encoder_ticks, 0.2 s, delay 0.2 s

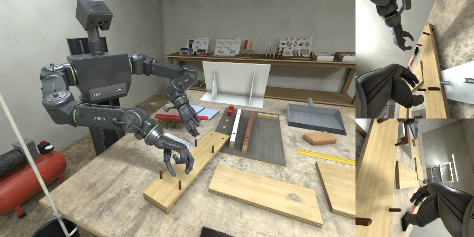R joints 80 10 -80 50 60 -36 -23, 760 -20 95, 56 -19 -81, 48 86 14, 26, tips 12 20 104, 20 58 105, 5 59 105, -9 34 55, -18 33 50. L joints 75 45 -81 106 31 -62 24, 623 165 97, 44 36 -83, -77 62 -15, 26, tips 12 -21 105, 19 -59 105, 5 -59 106, -8 -34 55, -18 -33 50. Torso joints 599. Base. Camera 1089 -268 476, -72 53 -45, 61 79 -3
2960,2166,1138,2615,2732,1643,1785,26,12,20,104,20,58,105,5,59,105,-9,34,55,-18,33,50,2906,2562,1131,3252,2403,1343,2322,26,12,-21,105,19,-59,105,5,-59,106,-8,-34,55,-18,-33,50,599,0,0,2048

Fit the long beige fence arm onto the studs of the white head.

2934,2162,1132,2603,2701,1666,1806,25,12,20,104,21,58,106,5,59,105,-9,34,55,-17,33,49,2872,2553,1122,3235,2358,1372,2336,26,12,-21,105,20,-59,105,5,-59,106,-8,-33,55,-18,-33,50,599,0,0,2048
